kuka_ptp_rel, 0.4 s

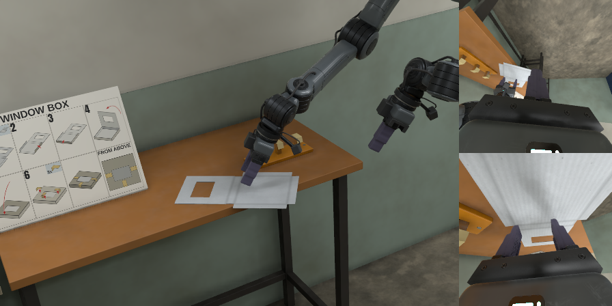R joints 36 8 -31 49 0 -62 57, 686 -237 834, 42 -25 -87, 52 86 0, 61. L joints 13 15 -33 110 -58 -72 69, 456 22 945, 47 -25 -85, 47 88 0, 0. Torso joints 523. Base. Camera 1454 1162 1709, -41 -79 -45, -86 50 -9

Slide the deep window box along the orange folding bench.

R: PTP_REL {A1 0.12, A2 -0.08, A3 0.02, A4 -0.22, A5 -0.01, A6 0.07, A7 -0.02}
L: PTP_REL {A1 -0.09, A2 0.02, A3 0.01, A4 0.08, A5 -0.03, A6 -0.02, A7 0.02}
L: GRIP(1.4)
SET_base({forward 0.5, left 0.0, turn_left 0.00})
